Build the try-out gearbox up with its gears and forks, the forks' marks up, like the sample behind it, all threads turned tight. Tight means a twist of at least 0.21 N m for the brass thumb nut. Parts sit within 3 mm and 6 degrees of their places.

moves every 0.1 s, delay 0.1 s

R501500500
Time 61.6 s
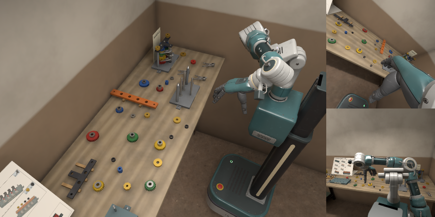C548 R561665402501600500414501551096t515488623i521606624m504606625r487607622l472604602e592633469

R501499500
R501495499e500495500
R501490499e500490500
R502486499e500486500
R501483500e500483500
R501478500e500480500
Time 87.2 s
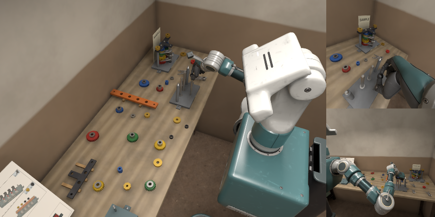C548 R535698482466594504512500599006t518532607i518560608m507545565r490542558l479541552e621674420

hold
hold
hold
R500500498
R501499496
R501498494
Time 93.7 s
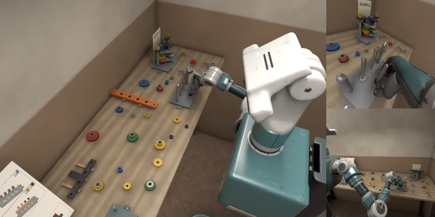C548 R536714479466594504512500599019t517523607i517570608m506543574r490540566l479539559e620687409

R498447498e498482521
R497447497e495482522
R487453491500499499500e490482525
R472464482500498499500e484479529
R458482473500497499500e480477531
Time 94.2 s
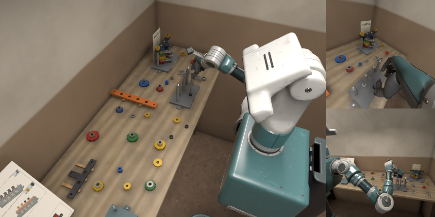C548 R532688477466594504511500599018t517524606i517570608m506543574r490540566l479539559e617678420

R450500468499497498500
R451511468499497498500
R457513472500497499500
R462513475
R465512476499498499500
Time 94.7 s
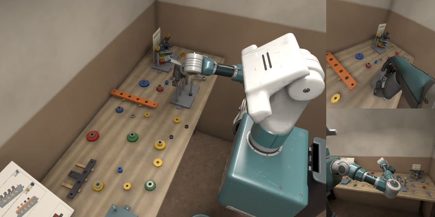C548 R509690462469595502506500600018t517524606i517570608m506543574r490540566l479539559e605664437

R465512477499498499500
R464512477500498499500
R459514473500497499500
R452515468500497499500
R447517465500496499500
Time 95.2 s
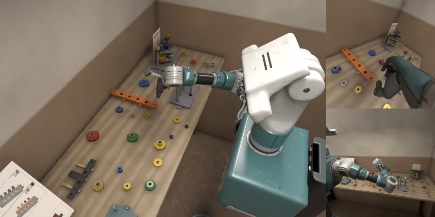C548 R489697450472596501503500600018t517524606i517570608m506543574r490540566l479539559e584671440

R446517465500496499500e443525483
R448517465500497499500e445518481
R448517465500497499500e446514478
R448517465500497498500e448512476
R448517466500497498500e449508474
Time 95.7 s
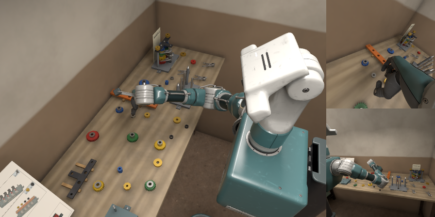C548 R461706432475597499496501600018t517524606i517570608m506543574r490540566l479539559e553684430

R448517466501497499500e452505472
R448517466501497499500e454501469
R449516466500497499500e455498468
R451515468500497499500e458495467
R458514472500497499500e464493470
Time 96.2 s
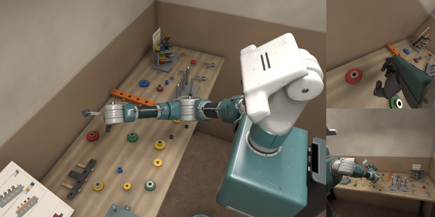C548 R433716414478598498491500600018t517524606i517570608m506543574r490540566l479539559e527686414

R466511477e471492474
R477508484500499500500
R486504490
R493503495
R498502497
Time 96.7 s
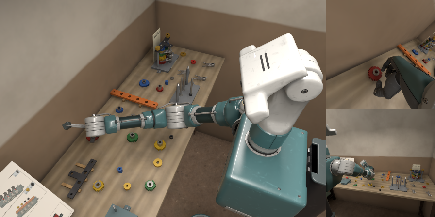C548 R419720405480598498489500599018t517524606i517570608m506543574r490540566l479539559e513683402

R501502499
hold
hold
hold
R497505505
R495510511
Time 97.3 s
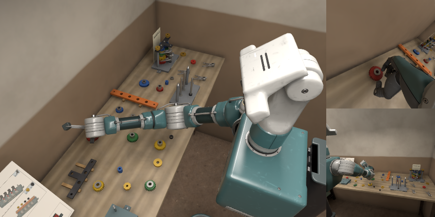C548 R419721405479598497489500599018t517524606i517570608m506543574r490540566l479539559e513683402

R494514513
R495515511
R497512507
R499508502
hold
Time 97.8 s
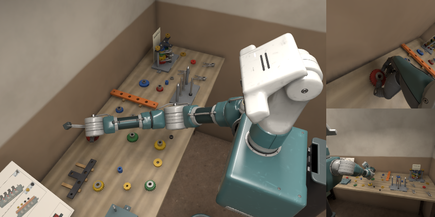C548 R416728411479598497489500599018t517524606i517570608m506543574r490540566l479539559e512683401

R501501498
hold
hold
hold
R501502499501499500500
R501504499
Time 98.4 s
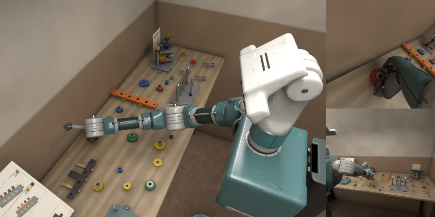C548 R416729411479598497488500599018t517524606i517570608m506543574r490540566l479539559e512683401

R501505499
R501499499
hold
hold
hold
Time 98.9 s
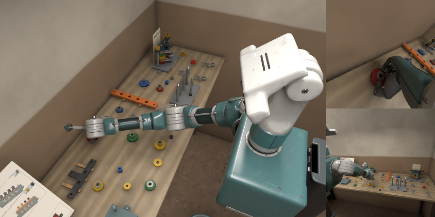C548 R416730411479598498488500599018t517524606i517570608m506543574r490540566l479539559e513683400

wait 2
Rt500501500i500499500
Rt500505500i500495500
hold
Rt501504500i501495500
Rt500497500i501495500
Rt500498499i500499499
Rt500503498i500495497m500500498r500501499l500500499
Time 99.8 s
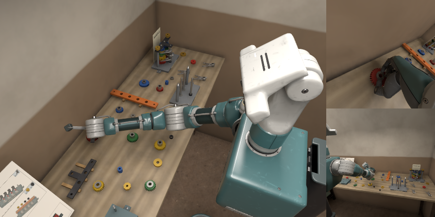C548 R417730411479598498488499599013t517526606i518564608m506543574r490540566l479539559e513683400

Rt501509497i501492495m500500497r500500497l501500497
Rt501511496i502490495m500500497
R500499499m500500497r500500497l501501497
Rt501511496i502488495m500500497r500500497l501500498
Rm500500497r500500497l500500498
Rm500500497r500500497l500500498
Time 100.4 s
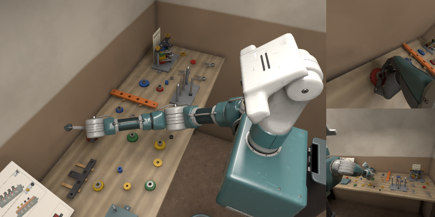C548 R416730411479598498488500599011t517528606i518564608m506543570r490540562l479540555e512683400

hold
Rm500500497r500501497l500501498
hold
R502500498m500500497l500501498
Rm500501498r499501499
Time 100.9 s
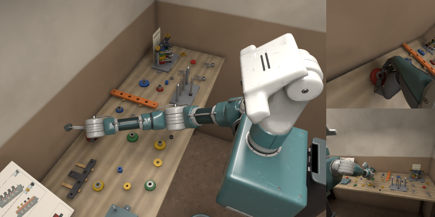C548 R416730411479598498488500599011t518528607i518564608m506544565r491541557l479540552e512683400

hold
R501501499
Rt500510495m500501499r500502499l500501499
R501497500
R504486501500499500500
R511474506500495500500
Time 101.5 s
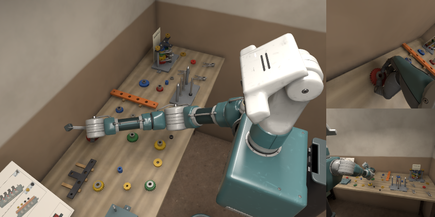C548 R417730411480598498488500599011t518528607i518564608m506545562r490543556l478542550e513683401

R528470517500487501500
R545473527500480500500
R554476533500476500500e563499556
R554476534500475500500e566490553
R554477533500475500500e568483547
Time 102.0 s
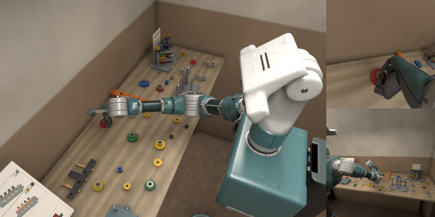C548 R436716424481598492459500591011t518528607i518564608m506545562r490543556l478542550e532685420

R553477532500474500500e569476542
R554476532500474500500e570468537
R554476534500475500500e569461530
R554476534500475500500e567453524
R554476533500474500500
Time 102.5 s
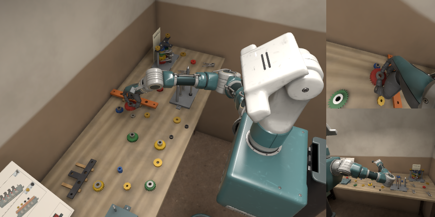C548 R464705441487598484423500564011t518528607i518564608m506545562r490543556l478542550e568671441

R554476533500474500500
R553475534500475500500
R553475535500476500500
R553475535500475501500
R553475535500475501500
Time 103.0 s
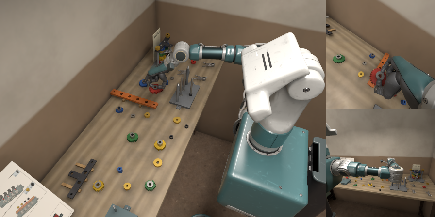C548 R492694458496598480403501523011t518528607i518564608m506545562r490543556l478542550e596643446

R552476535500476501500
R552478534500476500500
R548485530500477500500t499511495
R538499523500482501500
R526511515500488500500
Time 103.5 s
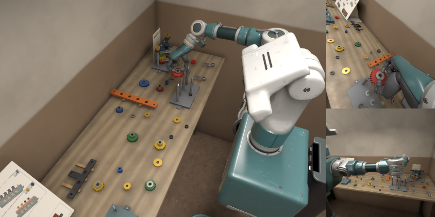C548 R518685475504598480402500481011t517528607i518564608m506545562r490543556l478542550e603626443

R514515507
R505512501
R501507499
R500504499
R501502499
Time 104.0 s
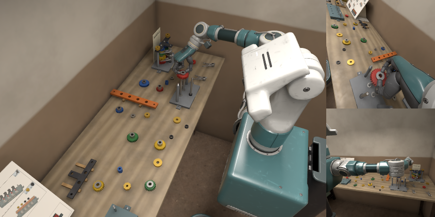C548 R523691478506598480404500474011t516528607i517564608m506545562r490543556l478542550e602629444

R501502498
R501501498
hold
R501500498
hold
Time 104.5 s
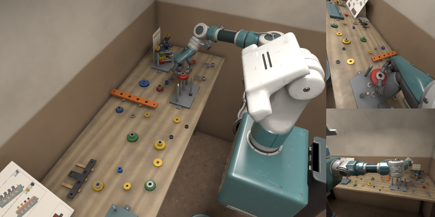C548 R523693479506598480403500474011t516528607i517564608m506545562r490543556l478542550e602630444

hold
R500498499
hold
hold
R501498498
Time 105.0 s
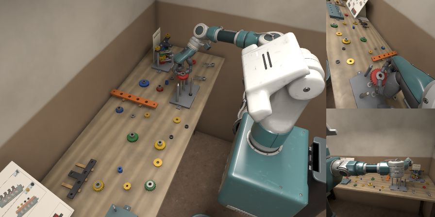C548 R523693479506598480403500474011t516528607i517564608m506545562r490543556l478542550e602630444

hold
R500499498
R499500499498499500500
R499500499497499501500
R499500499497500501500
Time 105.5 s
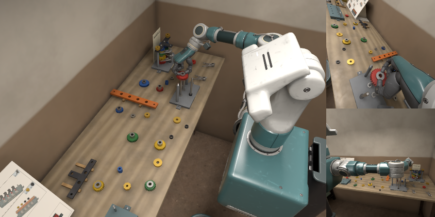C548 R522693479506597478404500473011t516528607i517564608m506545562r490543556l478542550e601631444

R499500499
R500501499
R501502498
R501502498
R501501498
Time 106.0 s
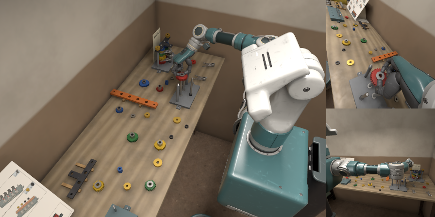C548 R522695479505597476404498473011t516528607i517564608m506545562r490543556l478542550e600634445

R501501498t502511494
R501502498
R501502498
R500502498
hold
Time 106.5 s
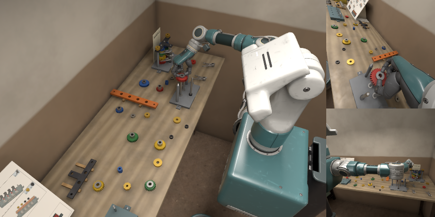C548 R522696479505597476404498473011t517528607i517564608m506545562r490543556l478542550e600635445

hold
hold
hold
R500508499
R500520499
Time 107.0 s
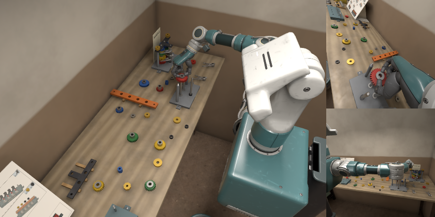C548 R522697479505597476404498473011t517528607i517564608m506545562r490543556l478542550e600635445

R500532498
R500535498
R500531498500501499500
R500522498
R500515498
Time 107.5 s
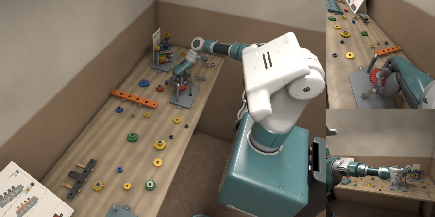C548 R522713479506597476403499474011t517528607i517564608m506545562r490543556l478542550e597643445

R500511498t500508497i502491496
R500506498t500503499i501497499
Rt500499500i500501500
Rt500499500i499502500
Rt500498500i499503500
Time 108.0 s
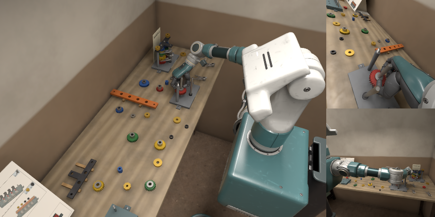C548 R521717479505597476403499474012t517528607i518564608m506545562r490543556l478542550e596646445

R502499499t500495500i499506500m500499505r500498504l500498504
Rt500496499m500498507r500499504l500499503
Ri500503499m500499508r500498507l501498505
Rm500500506r500499504
Rm500500505r500500503l500500502
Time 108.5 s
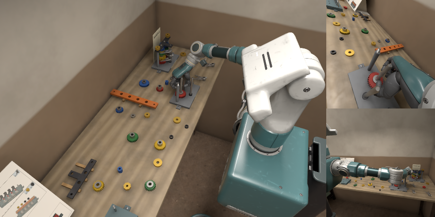C548 R522717479506597476403499474019t517523606i517570608m506544570r490541562l478540555e596646445

Rr500500502l500500502
Rr500500502
Rr500500502l500500502
Rr500500502l500500502
hold
Rr500499501
R500498498
hold
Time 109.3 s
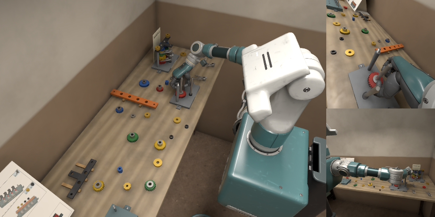C548 R522717479506597476403499474019t517523606i517570607m506543574r490540566l478539559e596646445

Rl501500500
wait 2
R501487499
R501474498
R501461498
R501457497
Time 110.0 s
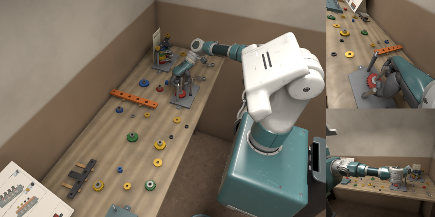C548 R521712479506597476403499474019t517523606i517570607m506543574r490540566l479539559e597643445

R501462498
R501472498
R501485498
R501494499
hold
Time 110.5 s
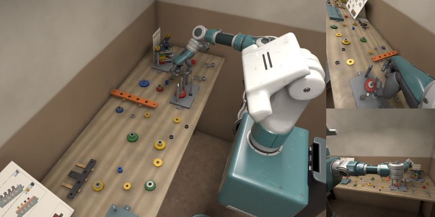C548 R522696479506597476403499474019t517523606i517570607m506543574r490540566l479539559e600635445

hold
hold
Rt500498504i499504506
Rt501489514i498514515
Rt500477517i498527516
Rt499470511i500529508
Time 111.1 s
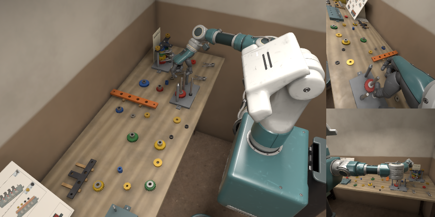C548 R522695479506597476403499474031t518516616i515581620m506543574r490540566l479539559e600635445

Rt500478504i501518501
Rt499489500
Rt498495499i500501500
hold
R500497498t499505501i500498501
R498487500t500511501i500492501
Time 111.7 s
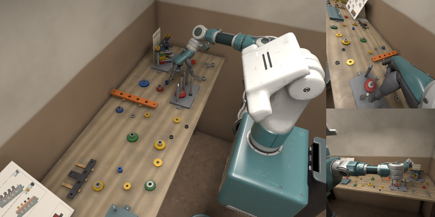C548 R522696479506597476403499474071t515488623i515605624m506543574r490540566l479539559e600635445

R493478504500503501500t500511501i500489501
R478481516501509501500t500512500i500488501
R462492527502515500500t499511500i499487500e464540507
R453505533502518500500t499511500i499488500e450542507
R454514532503517500500t500512500i500489500e448531505
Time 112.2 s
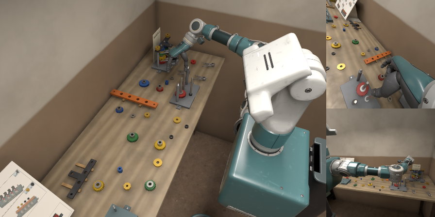C548 R513689486502597476401499486046t515505625i515589626m506543574r490540566l479539559e593644446

R467532522502513499500t500510500i500488500e459524501
R481544513502508500500t500509500i500488500
R493546505t500508500i500495500
R499540500t500502500i500496500
R500527498t500503500
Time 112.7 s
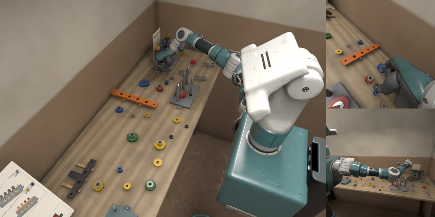C548 R497706497498598479400499505022t515520625i515572626m506543574r490540566l479539559e575657446

R500516498t501504499i501493499r500500499
R500508498t500502500i500499500
R501504498t500501500
hold
hold
